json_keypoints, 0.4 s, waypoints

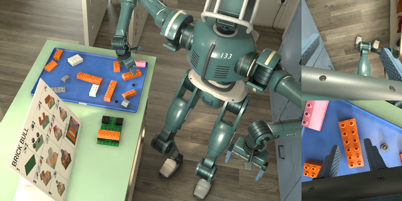R 130 -391 54, -31 14 -94, 45 89 -1, 43. L 441 329 220, 0 0 -100, 0 -100 0, 110. Base. Camera 1268 391 1335, -59 -34 -74, -56 82 8
{"right": {"points": [166.9, -408.4, 166.9, 115.9, -419.3, 54.3, 144.7, -362.7, 53.7]}, "left": {"points": [440.7, 329.1, 340.3, 440.8, 264.0, 220.3, 440.6, 394.0, 220.3]}, "base": [0.0, 0.0, 0.000]}

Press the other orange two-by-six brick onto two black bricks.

{"right": {"points": [164.4, -408.7, 156.6, 113.6, -419.3, 43.8, 142.6, -362.9, 43.3]}, "left": {"points": [440.8, 329.1, 340.2, 440.9, 264.0, 220.2, 440.7, 394.0, 220.2]}}
